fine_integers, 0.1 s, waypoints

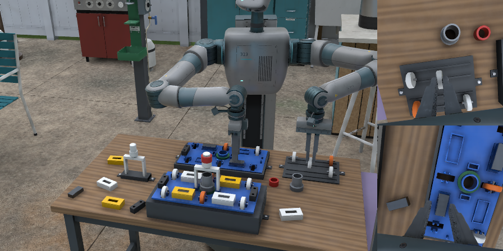R 568 -86 81, 0 0 -100, -99 12 0, 40. L 587 210 84, 0 0 -100, -17 -98 0, 13. Base. Camera 2179 -74 994, -89 -11 -44, -11 99 -4
56801,-8644,8081,20867,-23450,-1,4031,58733,20981,8417,31263,-2723,66,1268,0,0,0

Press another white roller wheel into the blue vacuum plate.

61200,-13443,13267,23732,-20532,6,4031,58452,14412,12539,31274,-2867,70,0,-9,-14,-6
